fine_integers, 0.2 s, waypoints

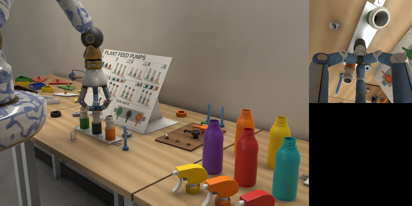R 413 6 96, 0 1 -100, 99 -10 0, 14, tips 0 -16 132, 13 7 132, -12 7 133. Base. Camera -231 -952 435, 67 69 -27, 71 -70 -1
41324,583,9586,-23277,-21029,-98,1398,0,-1566,13246,1320,738,13247,-1228,708,13276,0,0,0

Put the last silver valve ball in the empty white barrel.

41473,310,10563,-23277,-21031,-98,2161,0,-1866,13244,1649,899,13246,-1657,969,13275,-10,-3,-1
